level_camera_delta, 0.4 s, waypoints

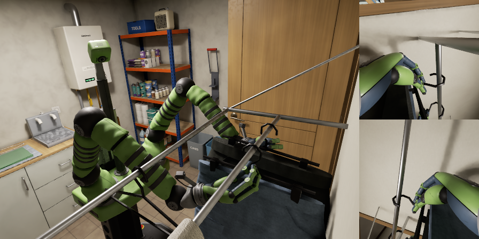R 175 366 505, 83 -44 35, 38 0 -92, 6, tips 15 28 147, 23 49 143, 6 48 144. L 269 365 633, -26 -44 -86, -96 0 29, 8, tips 15 -26 147, 23 -50 144, 7 -49 144. Camera 1723, -3 37 93, 100 8 0

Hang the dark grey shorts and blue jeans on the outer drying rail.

R501490499500500500494t500518499i498489496m499495497 L501491500500500500492t501475498i497514493m500508496
